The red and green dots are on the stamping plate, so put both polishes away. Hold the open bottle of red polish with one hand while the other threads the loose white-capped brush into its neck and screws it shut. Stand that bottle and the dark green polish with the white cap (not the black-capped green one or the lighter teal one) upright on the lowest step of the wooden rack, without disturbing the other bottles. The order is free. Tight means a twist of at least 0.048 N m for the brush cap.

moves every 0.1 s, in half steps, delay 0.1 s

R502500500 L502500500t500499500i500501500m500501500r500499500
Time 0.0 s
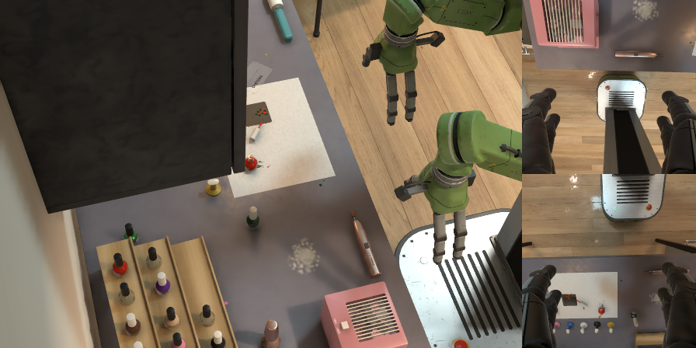C557 R571835516500600500527500404126t518426647i518574647m482574647r482426647e639800541 L586835442500600500472500596126t518574647i518426647m482426647r482574647e658800444

R495500497t500506500i500494500m500494500r500506500 L494500503500500502500t500494500i500506500m500506500r500494500
R487498492t500512500i500489500m500489500r500511500 L485500508499502504500t500488500i500512500m500512500r500488500
R469498484i500489500m500489500r500511500 L468500515498504510500t500488500i500512500m500512500r500488500
R450498477t500509499i500489499m500489499r500511499 L449502524496504517500t500491500i500511500m500511500r500489500
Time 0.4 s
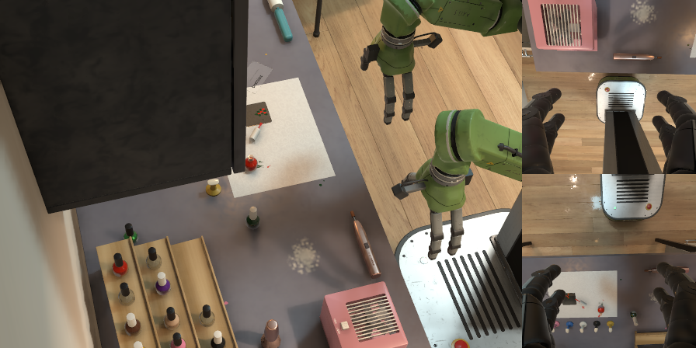C557 R568835515500600500527500404111t518437647i518564647m482564647r482436647e635800539 L582836444497600499474500596110t518563647i518437647m482437647r482563647e656802444

R433500470t500506500i500489500m500489500r500511500 L432502531495506521500t500494500i500511500m500511500r500489500e470522505
R424500463t500505500i500489500m500489500r500511500e457500484 L421504536494508525500t500495500i500511500m500511500r500489500e467518507
R420498464t500506500i500488500m500488500r500512500 L417504539494508527500t500495500i500511500m500511500r500489500
R418498466t500507500i500489500m500489500r500511500 L419502539496508529500t500494500i500511500m500511500r500489500
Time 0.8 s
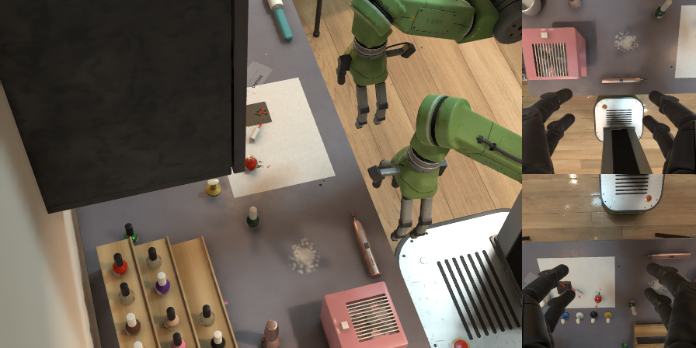C557 R553836508501600500528500404091t518444647i518551647m482551647r482449647e620798534 L566837451481598495478501598091t518556647i518449647m482449647r482551647e648807445

R416500478t500508500i500489500m500489500r500511500 L419502539496508529500t500493500i500511500m500511500r500489500
R416506493t500508500i500488500m500488500r500512500 L419504539496508529500t500492500i500511500m500511500r500489500
R416508507t500508500i500488500m500488500r500512500e433492486 L419504539496508529500t500491500i500512500m500512500r500488500e481516507
R416510517t500509500i500488500m500488500r500512500 L421504538496508529500t500491500i500512500m500512500r500488500
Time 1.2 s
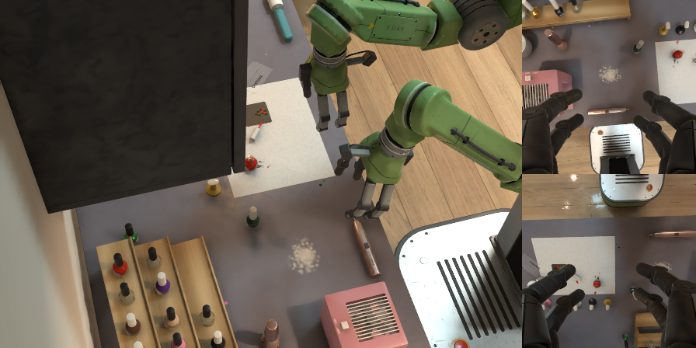C557 R535837505501600501528500404068t518454647i518538647m482538647r482462647e604797529 L548838458463592493484500599069t518547647i518462647m482462647r482538647e640811448

R416512523t500509500i500488500m500488500r500512500 L421504538498508529500t500491500i500512500m500512500r500488500
R415514527t500510500i500488500m500488500r500512500 L421506536498508529500t500490500i500512500m500512500r500488500
R413512527t500512500i500489500m500489500r500511500 L421506536498508529500t500488500i500506500m500506500r500494500
R415512525t500512500i500494500m500494500r500506500 L421506536498508529500t500488500i500506500m500506500r500494500
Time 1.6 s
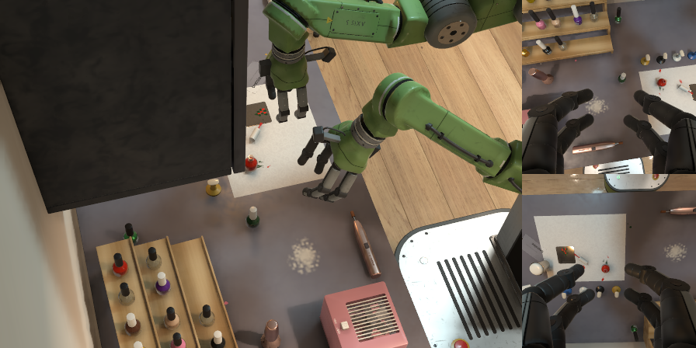C557 R516840510502600500527500404043t518466647i518524647m482524647r482476647e589795528 L530839466446584494489500599044t518534647i518475647m482475647r482525647e634813451

R419512525t500512500i500496500m500496500r500504500 L424504534498508529500t500487500
R428510521t500501499i500497499m500497499r500503499 L432506531500508526500t500497499i500508498m500508498r500492498
R444506517t500506498i500487496m500487496r500513496 L447504524499506522500t500490496i500518494m500518494r500482494
R463504512t500503500i500499500m500499500r500501500 L464502518500504516500t500498499i500502499m500502499r500498499
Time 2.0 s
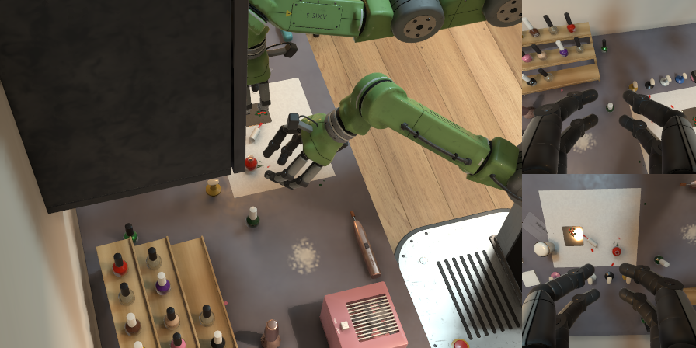C557 R501842514501600500527500404028t518474646i518518646m482518646r482482646e576791528 L514840473432573496494500600025t518524646i518483645m482483645r482517645e629814454

R483502507 L483500509t500497501i500495502m500495502r500505502
Rt500502501i500506502m500506502r500494502 L496498503501502504500t500501502i500490503m500490503r500510503
R502498500t500502501
Rt500502500 L504498497
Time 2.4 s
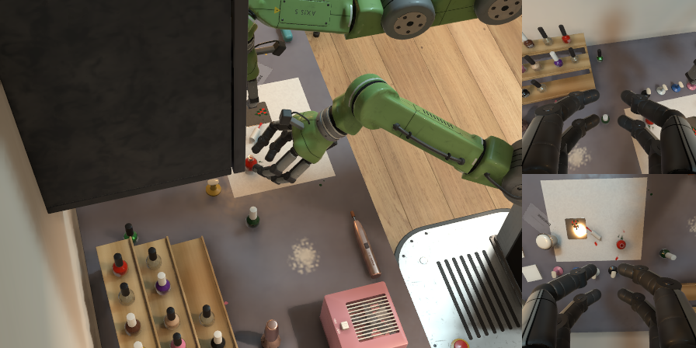C557 R498843515500600500527500404025t518479647i518519647m482519647r482481647e574790528 L512840474430571497495500600027t518521647i518479647m482479647r482521647e628814454

hold
hold
hold
R504498497 L504498497
hold
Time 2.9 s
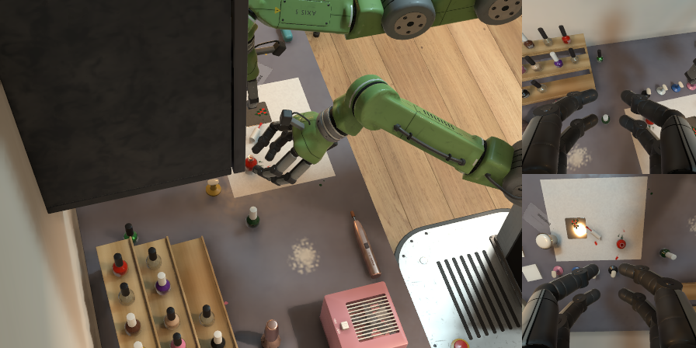C557 R498843515500600500527500404024t518480647i518520647m482520647r482480647e574790528 L512840474430571497495500600027t518522647i518478647m482478647r482522647e628814454

L504498497
R504498499
hold
R504500499e498496500 L502500498e494512501
R504508499e498502500 L502508498e496518501
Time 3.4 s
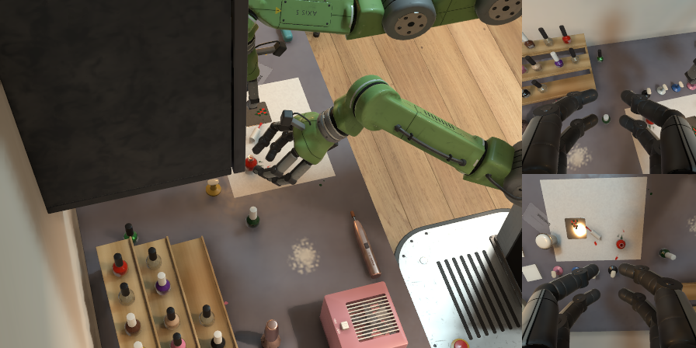C557 R498843515500600500527500404024t518480647i518520647m482520647r482480647e574790528 L512840474430571497495500600027t518522647i518478647m482478647r482522647e628815454

R504522499e498520500 L502522500e496528501
R502534500e496536499 L502536500e498538500
R502548500e496550499 L504550499e498552500
R500556500e498554498 L502558498e500554500
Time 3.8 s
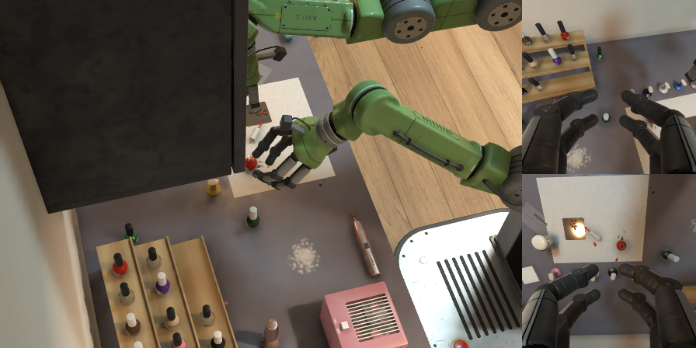C557 R498849515500600500527500404024t518480647i518520647m482520647r482480647e574797528 L512846474429571497495500600027t518522647i518478647m482478647r482522647e628823454

R502560500e498554500 L502560500e500552500
R504552499e498550500 L502552500e498548500
R504544499e498548498 L504544499e498548500
R504544497e498546498 L504544499e498546500
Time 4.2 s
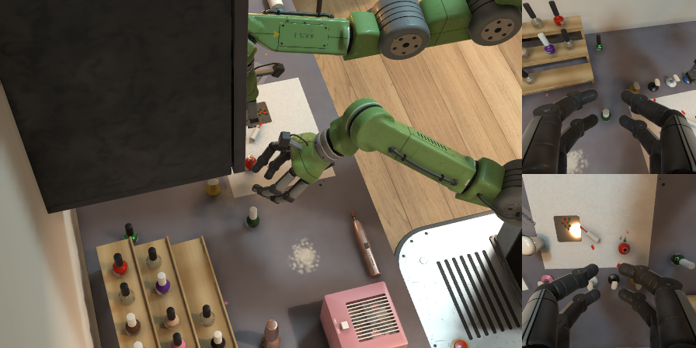C557 R498861515500600500527500404024t518480647i518520647m482520647r482480647e574808528 L512858474430571497495500600027t518522647i518478647m482478647r482522647e628834454

R502542498e498544498 L504542499e498544500
R502530500e496536499 L502530500e494540501
R502512500e496522501 L502514498e494526501
Re498506500
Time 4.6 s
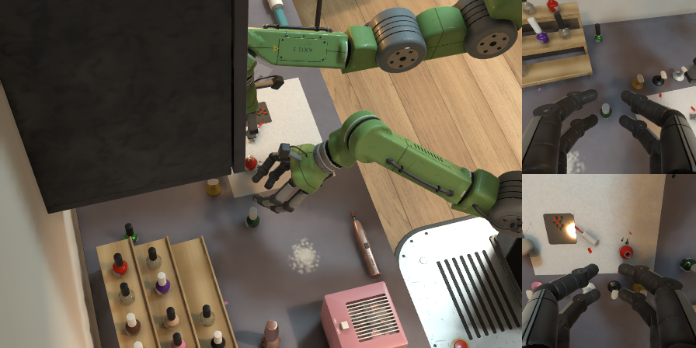C557 R498869515500600500527500404024t518480647i518520647m482520647r482480647e574816528 L512866474430571497495500600027t518522647i518478647m482478647r482522647e628842454

hold
hold
hold
R502500500 L498504498
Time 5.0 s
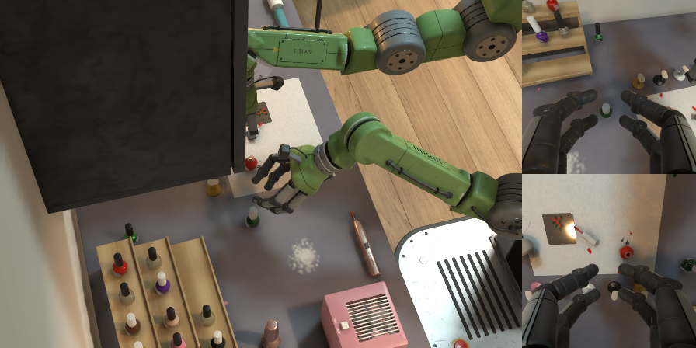C557 R498869515500600500527500404024t518480647i518520647m482520647r482480647e574816528 L512866474429571497495500600027t518522647i518478647m482478647r482522647e628842454

L493512497
L487522496
L483528495
L483536495
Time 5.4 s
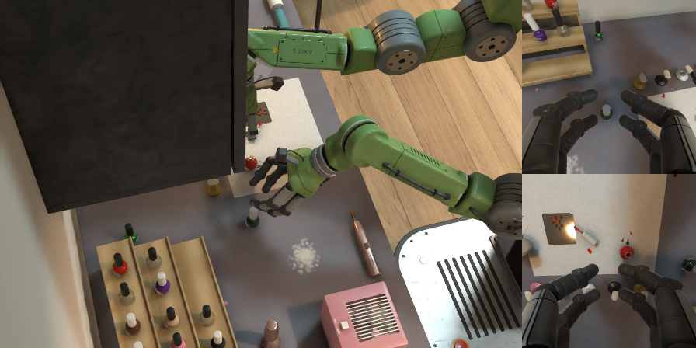C557 R498869515500600500527500404024t518480647i518520647m482520647r482480647e574816528 L510869473430571497495500600027t518522647i518478647m482478647r482522647e626842454

L481536495
L485532496
L490524498
L493516497
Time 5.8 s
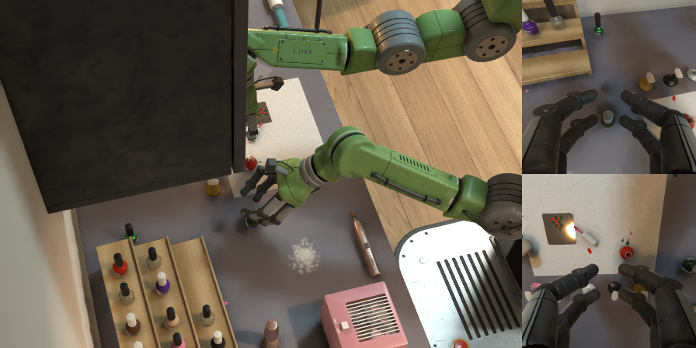C557 R498869515500600500527500404024t518480647i518520647m482520647r482480647e574816528 L506876472430571497495500600027t518522647i518478647m482478647r482522647e624842454

L496508499
L500502498
hold
hold
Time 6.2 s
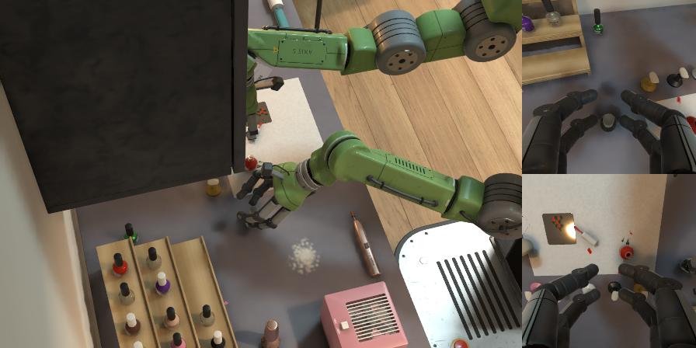C557 R498869515500600500527500404024t518480647i518520647m482520647r482480647e574816528 L505878472430571497495500600027t518522647i518478647m482478647r482522647e623842454

L502498500t500497500i500503500m500503500r500497500
Lt500495500i500505500m500505500r500495500
Lt500495500
Lt500495500i500505500m500505500r500495500
Lt500495500i500505500m500505500r500495500
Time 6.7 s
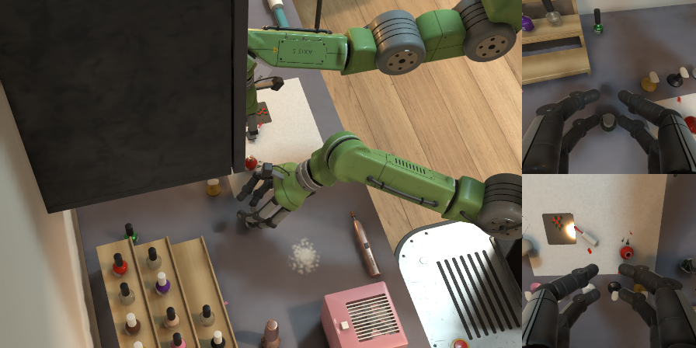C557 R498869515500600500527500404024t518480647i518520647m482520647r482480647e574816528 L505878472430571497495500600018t518517647i518482647m482482647r482518647e623842454

Lt500495500i500505500m500505500r500495500
Lt500495500i500505500m500505500r500495500
Lt500495500i500505500m500501500r500499500
Lt500495500i500505500
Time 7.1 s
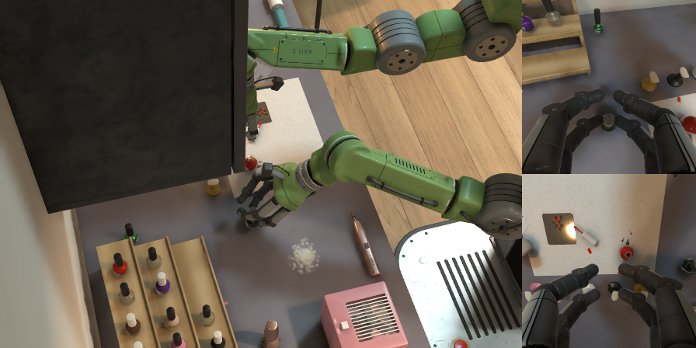C557 R498869515500600500527500404024t518480647i518520647m482520647r482480647e574816528 L505878472429571497495500600007t518511647i518488647m482486647r482514647e623842454

Lt500495500i500505500m500500499r500500499
Lt500496500i500505500
Lt500499499i500502499m500504499r500496499
Lt500495497i500509495m500512496r500488496
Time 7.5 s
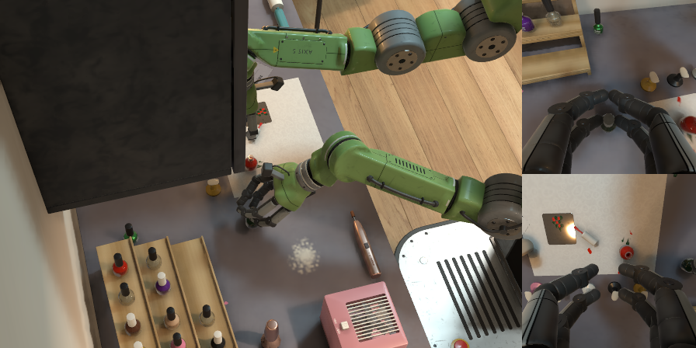C557 R498869515500600500527500404024t518480647i518520647m482520647r482480647e574816528 L505878472430571497495500600000t518506647i518492647m482485647r482515647e623842454

Lt500494497i500510495m500513496r500487496
Li500509496m500511496r500489496
Lt500498499i500503499m500505498r500495498
hold
Lt500499499i500502499
Lr500494498
L502494500
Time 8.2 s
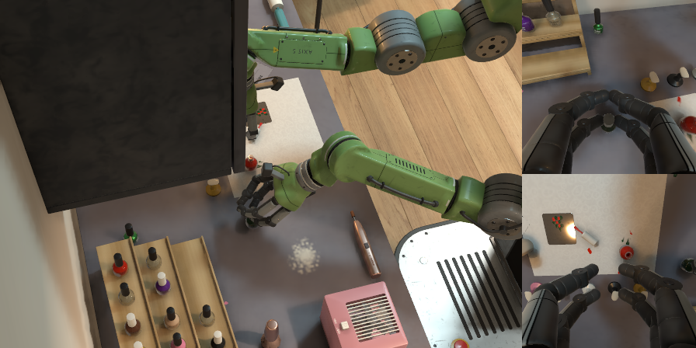C557 R498869515500600500527500404024t518480647i518520647m482520647r482480647e574816528 L505878472430571497495500600000t518506646i518493646m482487647r482513647e623842454

L502488498
L499472494
L496454488t500498499i500503498
L490440477500498500500
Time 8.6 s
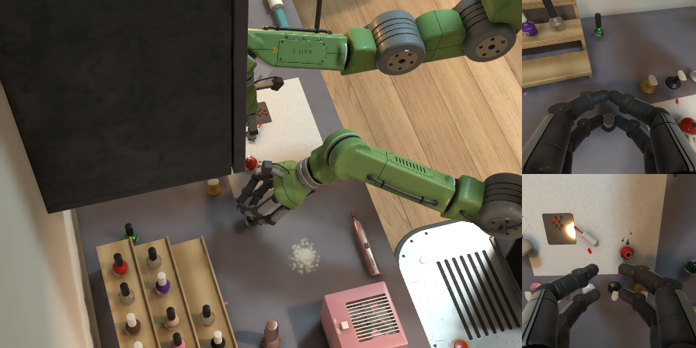C557 R498869515500600500527500404024t518480647i518520647m482520647r482480647e574816528 L504873471429571497495500600000t518506646i518493646m482487647r482513647e623841454

L482436464500496500500
L469446446500492500500i500503499
L459464427500486500500
L453482416500482500500
